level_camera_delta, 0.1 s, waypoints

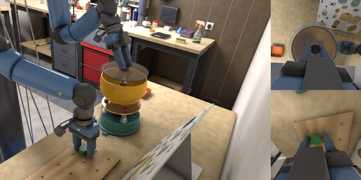R -115 545 538, 0 100 0, 85 0 -52, 52. L -2 292 746, 41 86 -30, -59 0 -81, 33. Camera 572, 6 47 88, 99 -12 0

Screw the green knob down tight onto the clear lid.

R500500500500501499460 L499499501501500500467
